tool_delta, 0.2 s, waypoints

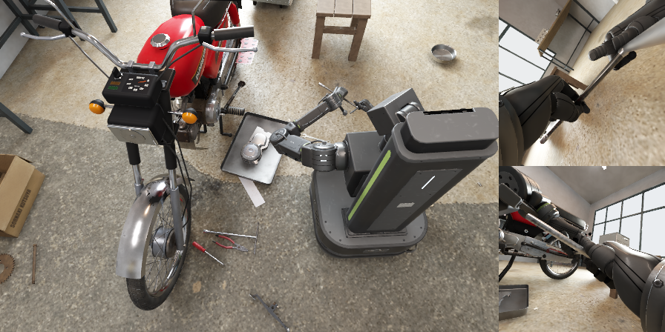R 428 1320 1028, -86 46 24, -21 -73 65, 0, tips 54 80 66, 19 39 47, 4 37 45, -11 36 39, -25 38 44. L 372 1298 1074, 3 92 38, -62 32 -72, 0, tips 9 -46 98, 16 -35 101, 5 -39 53, -8 -35 47, -18 -35 43. Base. Camera 1551, -7 88 47, 100 7 0

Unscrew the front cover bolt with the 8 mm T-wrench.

R520539472491509510500t500499501i500503500m500502499r500502499l500501500 L491473449502495504501t512469473i509532469m500501501r500501501l500500500
